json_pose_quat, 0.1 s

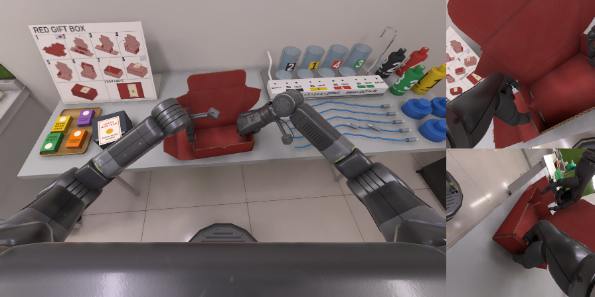R 478 -89 888, 32 -1 -95, -16 99 -6, 5, tips 14 27 125, 17 49 124, 7 46 67, -10 42 59, -22 40 54. L 452 115 937, 0 -4 -100, -99 -15 1, 39, tips 15 -10 124, 15 -84 125, 6 -44 74, -10 -40 66, -21 -39 60. Base. Head 0 58. Camera 60 0 1455, 53 0 -85, 0 -100 0
{"right": {"position": [0.478, -0.089, 0.888], "rotation": [0.162, -0.083, 0.983, -0.018], "gripper": 0.005, "thumb": [0.014, 0.027, 0.125], "index": [0.017, 0.049, 0.124], "middle": [0.007, 0.046, 0.067], "ring": [-0.010, 0.042, 0.059], "little": [-0.022, 0.040, 0.054]}, "left": {"position": [0.452, 0.115, 0.937], "rotation": [0.016, 0.757, -0.653, 0.013], "gripper": 0.039, "thumb": [0.015, -0.010, 0.124], "index": [0.015, -0.084, 0.125], "middle": [0.006, -0.044, 0.074], "ring": [-0.010, -0.040, 0.066], "little": [-0.021, -0.039, 0.060]}, "base": [0.000, 0.000, 0.000], "head": [0.000, 1.013]}

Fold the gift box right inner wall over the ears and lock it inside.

{"right": {"position": [0.479, -0.090, 0.891], "rotation": [0.159, -0.088, 0.983, -0.016], "gripper": 0.007, "index": [0.017, 0.050, 0.124], "ring": [-0.010, 0.041, 0.059], "little": [-0.022, 0.040, 0.053]}, "left": {"position": [0.453, 0.115, 0.935], "rotation": [0.018, 0.758, -0.652, 0.010], "gripper": 0.041, "index": [0.016, -0.087, 0.125]}}
